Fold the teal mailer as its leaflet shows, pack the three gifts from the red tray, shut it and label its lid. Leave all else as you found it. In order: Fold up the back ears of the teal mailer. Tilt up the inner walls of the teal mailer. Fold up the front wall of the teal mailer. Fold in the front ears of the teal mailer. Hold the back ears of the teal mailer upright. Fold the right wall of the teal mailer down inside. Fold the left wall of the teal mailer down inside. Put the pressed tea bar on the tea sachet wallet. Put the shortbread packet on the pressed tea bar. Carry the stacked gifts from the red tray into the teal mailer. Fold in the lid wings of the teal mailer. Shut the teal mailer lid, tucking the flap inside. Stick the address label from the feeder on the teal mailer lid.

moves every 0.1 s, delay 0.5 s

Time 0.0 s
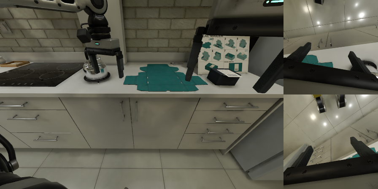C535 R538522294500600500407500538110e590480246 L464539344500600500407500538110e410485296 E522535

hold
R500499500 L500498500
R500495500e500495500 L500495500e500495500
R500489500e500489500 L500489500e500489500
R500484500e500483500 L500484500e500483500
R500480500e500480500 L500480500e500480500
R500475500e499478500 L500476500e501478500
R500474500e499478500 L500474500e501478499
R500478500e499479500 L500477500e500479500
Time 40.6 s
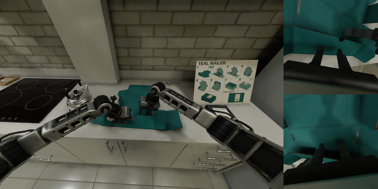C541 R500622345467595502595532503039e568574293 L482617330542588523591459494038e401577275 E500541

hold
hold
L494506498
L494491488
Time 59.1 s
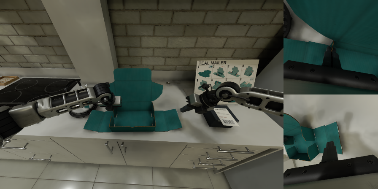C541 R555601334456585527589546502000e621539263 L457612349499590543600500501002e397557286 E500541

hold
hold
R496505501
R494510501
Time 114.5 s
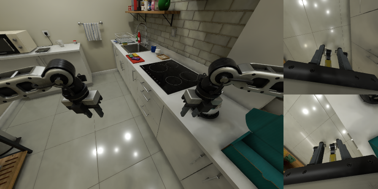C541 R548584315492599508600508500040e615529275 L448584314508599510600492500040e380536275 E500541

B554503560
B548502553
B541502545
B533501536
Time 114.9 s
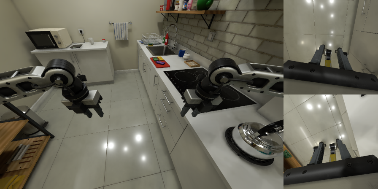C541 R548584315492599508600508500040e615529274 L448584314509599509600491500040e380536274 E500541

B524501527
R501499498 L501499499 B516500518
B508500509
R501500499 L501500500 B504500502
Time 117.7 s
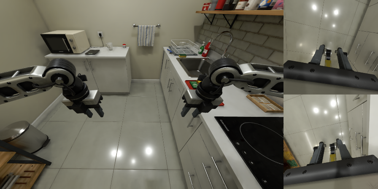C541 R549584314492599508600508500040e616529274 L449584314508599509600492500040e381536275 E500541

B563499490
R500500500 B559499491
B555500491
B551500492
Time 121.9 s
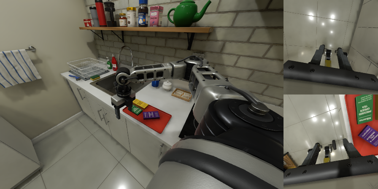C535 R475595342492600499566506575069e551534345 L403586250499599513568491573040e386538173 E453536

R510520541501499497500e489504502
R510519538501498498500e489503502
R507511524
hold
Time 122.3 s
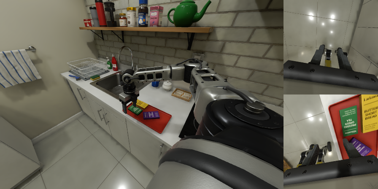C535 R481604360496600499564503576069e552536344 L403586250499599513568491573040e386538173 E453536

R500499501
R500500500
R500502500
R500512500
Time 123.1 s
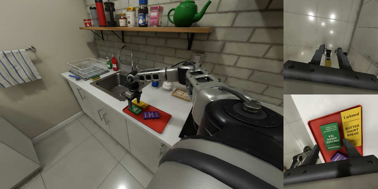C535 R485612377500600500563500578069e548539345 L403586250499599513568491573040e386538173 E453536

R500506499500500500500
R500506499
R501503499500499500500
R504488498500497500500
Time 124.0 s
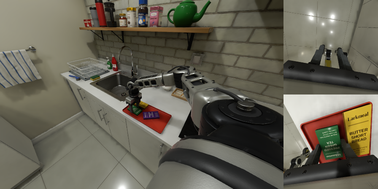C535 R485623378500600500563500577057e544543345 L403586250499599513568491573040e386538174 E453536

R542500481499469499500
R539500482499471499500
R524500488500482500500
R508500495500493500500
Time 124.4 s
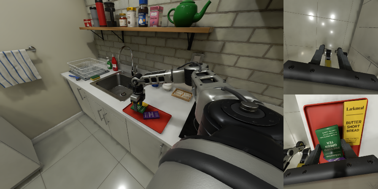C535 R494615373500600501543500590057e557539343 L403586250499599513568491573040e386538174 E453536

R500500500
hold
R500501500
R500506500
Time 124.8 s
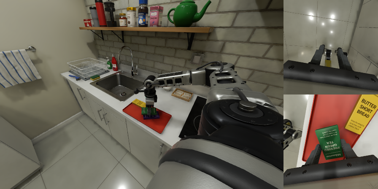C535 R512615365500600500498500600057e573536335 L403586250499599513568491573040e386538173 E453536

R500512500
R500514500
R500513500500500500516
R500508500
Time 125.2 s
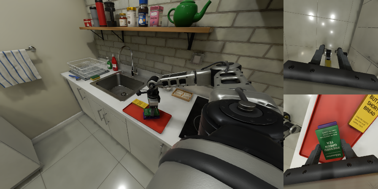C535 R514615364500600500492500600057e575536334 L403586250499599513568491573040e386538173 E453536

R500504500
hold
R499497501500501500500
R496483505500505500500
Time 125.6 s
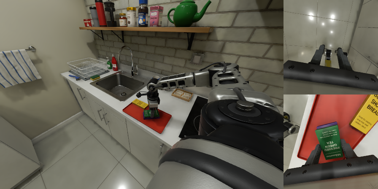C535 R514619364500600500492500600057e574536335 L403586250499599513568491573040e386538173 E453536

R490471512500509500518
R482478523500517500500
R474492533500525500500e469501517
R470499537500529500500e462502518
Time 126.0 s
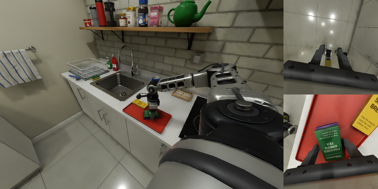C535 R514621364500600500492500600073e573537335 L403586250499599513568491573040e386538173 E453536

R469499538500529500500e459503516
R470500537500529500500
R472500535501527500500
R482501521501517500500
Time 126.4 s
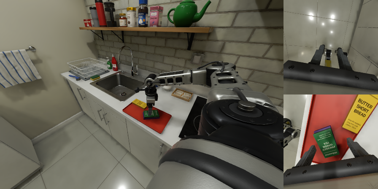C535 R510613370500600500507500600091e571537337 L403586250499599513568491573040e386538174 E453536

R494501507
hold
R501500500
R500500500
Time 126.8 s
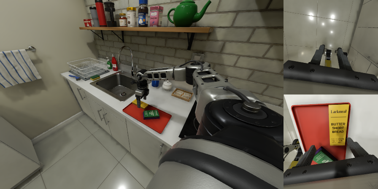C535 R497612385500600499548501588091e553538344 L403586250499599513568492573040e386538173 E453536

hold
R500505500
R500515500
R500523500
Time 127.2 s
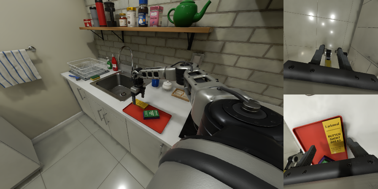C535 R492612391500600500561500580091e545539346 L403586250499599513568492573040e386538173 E453536

R500524500
R499518500500500500472
R500509500
hold
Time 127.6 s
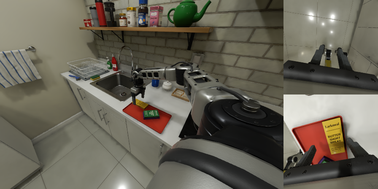C535 R492614391500600500560500580091e545539346 L403586250499599513568491573040e386538173 E453536

hold
R500502501
R500506501
R500507500500500500480
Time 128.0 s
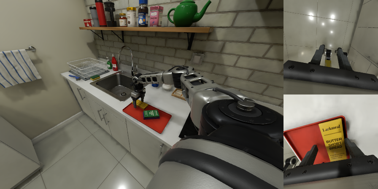C535 R492623391500600500560500580065e543543345 L403586250499599513568491573040e386538173 E453536

hold
hold
R500501500
R500489499
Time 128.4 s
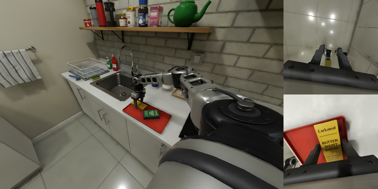C535 R492623391500600500560500580063e543544345 L403586250499599513568491573040e386538173 E453536

R501467499500499500500
R508460490500492500500
R520472475500481500500
R530488463500472500500
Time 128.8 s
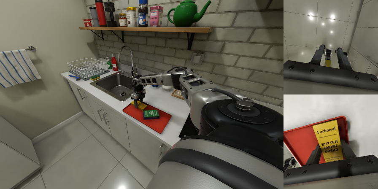C535 R492625391500600500560500580054e542544345 L403586250499599513568491573040e386538173 E453536

R534496459499468500500
R534499457499467500500
R534500457499467500500
R527500467499475500500
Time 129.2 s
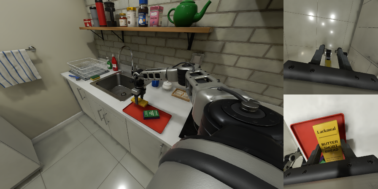C535 R495613388500600501553499585054e548540345 L403586250499599513568491573040e386538174 E453536

R513500484499488500500
hold
R500501500
hold
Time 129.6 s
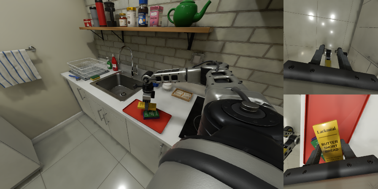C535 R509611370500600501510499600054e568536338 L403586250499599513568491573040e386538173 E453536

R500503500
R500509500
R500514500
R500515500
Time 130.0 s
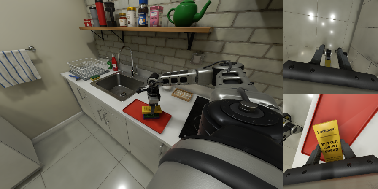C535 R514611364499600500493500600054e576535333 L403586250499599513568491573040e386538173 E453536

R500511500500499500519
R500505500
hold
hold
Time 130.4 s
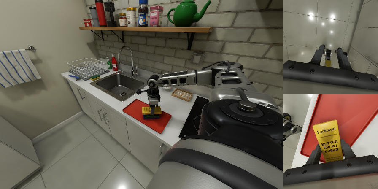C535 R514614364500600500493500600054e576535334 L403586250499599513568491573040e386538173 E453536

R500504500
R500511500
R500516500
R500517500
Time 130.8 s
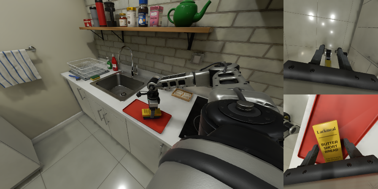C535 R514618364500600500492500600073e575536334 L403586250499599513568491573040e386538173 E453536

R500513500500500500472
hold
R500501500
hold
hold
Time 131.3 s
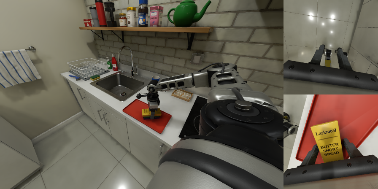C535 R514622364500600500492500600073e573537335 L403586250499599513568491573040e386538173 E453536

hold
hold
hold
R500489500
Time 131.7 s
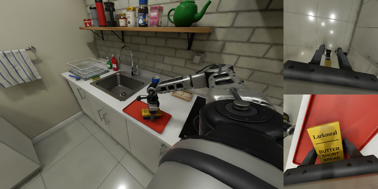C535 R514625364500600500492500600073e572538336 L403586250499599513568491573040e386538173 E453536

R500468500
R499452500500501500500
R499447498
R492453493500504499500
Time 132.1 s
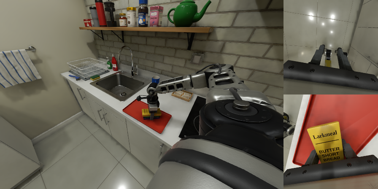C535 R514625364500600500492500600058e572538336 L403586250499599513568491573040e386538173 E453536

R481461485500509499500
R471472476500513500500
R465483471500516500500e481497512 Le499500500
R462490468500518500500e474496515
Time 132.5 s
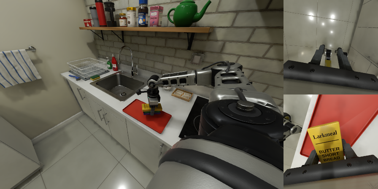C535 R514611364499600500493500600058e576536334 L403586250499599513568491573040e386538173 E453536

R461491468500519500500
R461493467499519500500
R461493467499519500500
R461492467500519500500
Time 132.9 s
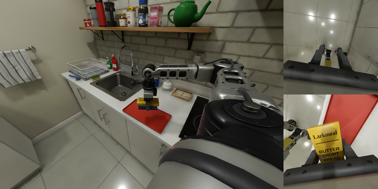C535 R505596356500600500508500600057e575534334 L403586250499599513568492573040e386538173 E453536

R461492468500519501500
R461492468500519501500
R461492468500519500500e453495506 Le500499500
R470493475500515500500e463494503
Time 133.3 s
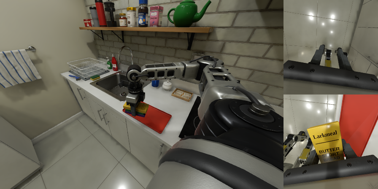C535 R488593343500600500535500594057e562533341 L403586250499599513568492573040e386538173 E453536

R485496487
hold
hold
hold
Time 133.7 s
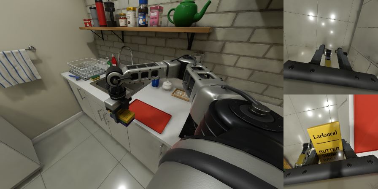C535 R472589329500600500559500581057e544533346 L403586250499599513568492573040e386538173 E453536

hold
B498500500
B495500500
B491500500
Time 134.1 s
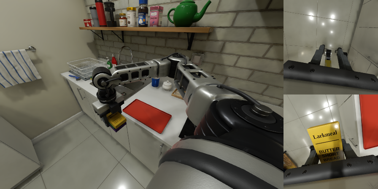C535 R466588324500600500567500574057e534531347 L403586250499599513568492573040e386537173 E453536

B487500500
B482500500
B478500499
B474500499
B471500499
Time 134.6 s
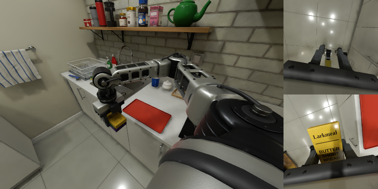C535 R466588324500600500567500574058e534532347 L403586250499599513568491573040e386537173 E453536

B467500500
B463500500
B459500499
B456500499
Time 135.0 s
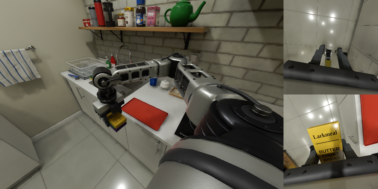C535 R466588324500600500567500574058e534532347 L403586250499599513568491573040e386537173 E453536

B453500499
B450500499
B447500499
B443500499
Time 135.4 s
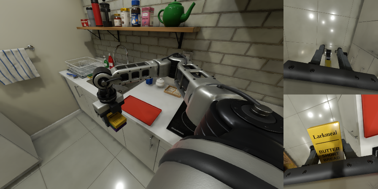C535 R466588324500600500567500574058e534532347 L403586250499599513568491573040e386537173 E453536

B440500499
B438500499
B436500499
B434500499
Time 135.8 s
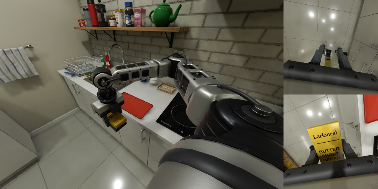C535 R466588324500600500567500574058e534532347 L403586250499599513568491573040e386537173 E453536

B432500499
B430500498
B428500498
B426500499
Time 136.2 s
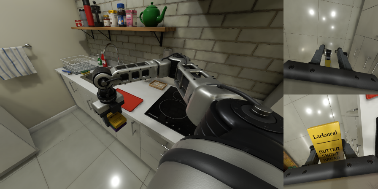C535 R466588324500600500567500574058e534532347 L403586250499599513568491573040e386537173 E453536

B425500499
B425501499
B424501498
B424500498
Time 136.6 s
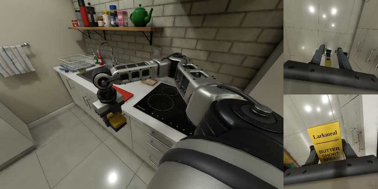C535 R466588324500600500567500574058e534532347 L403586250499599513568491573040e386537173 E453536

B423500499
B423500499
B423500499
B424500498
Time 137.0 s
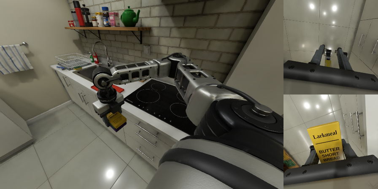C535 R466588324500600500567500575058e534532347 L403586250499599513568492573040e386537173 E453536

B424500498
B425500499
B426500499
B428500499
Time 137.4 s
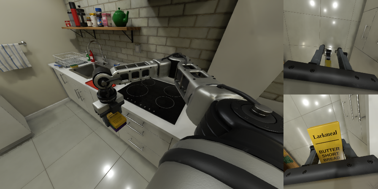C535 R466588324500600500567500575058e534532347 L403586250499599513568492573040e386537173 E453536

B429500499
B431500499
B433500498
B435500498
